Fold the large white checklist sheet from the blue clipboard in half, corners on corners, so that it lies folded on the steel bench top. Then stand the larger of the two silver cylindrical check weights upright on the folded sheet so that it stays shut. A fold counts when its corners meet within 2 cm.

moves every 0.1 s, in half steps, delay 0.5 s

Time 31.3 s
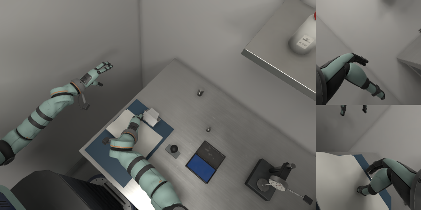C565 R487711317508597523534476591051t513509605i518572605m503573606e521649232 L454690370546571553454571446081t513510603i518411604m503410605e370689284

R519502445t500495499
R536502449
R546502449e534482452
R551500451e535474451
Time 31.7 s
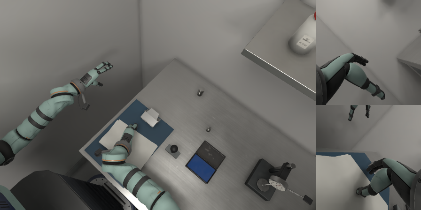C565 R482711306508597523534476591053t513507605i518573605m503573606e524652226 L454690369546571553454571446081t513510603i518411604m503410605e370689284

R553500452e532476449
R551502453e529476448
R551504453t498498501e524476449
R553506452500502500500e520478447
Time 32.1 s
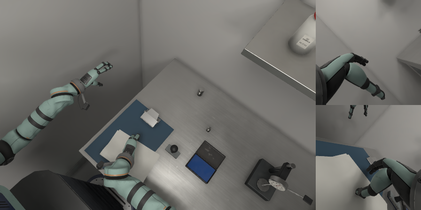C565 R490711294508597523534476591056t514505604i518573605m503573606e530651216 L454690369546571553454571446081t513510603i518411604m503410605e370689284

R553508452500504500500t497498501e518480446
R551502453502504499500e515478450
R554502454501506497500t498499500
R554504454
